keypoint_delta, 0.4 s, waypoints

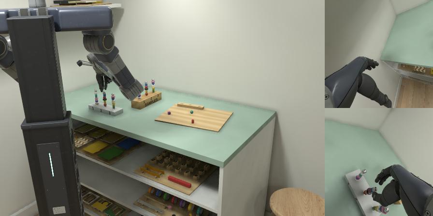R -357 542 1746, 0 100 0, 13 0 99, 27, tips 15 26 124, 23 67 125, 6 68 125, -9 40 66, -21 39 59. L -723 437 1651, 0 100 0, 17 0 -99, 96, tips 15 12 123, 21 -106 124, 4 -106 125, -13 -107 122, -28 -104 102. Base. Camera 683, -1 36 93, 100 2 0

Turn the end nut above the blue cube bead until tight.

R504519500502500510499500489t500505499i500497499m500497499r500501499l500501499 L500500500 B500500500
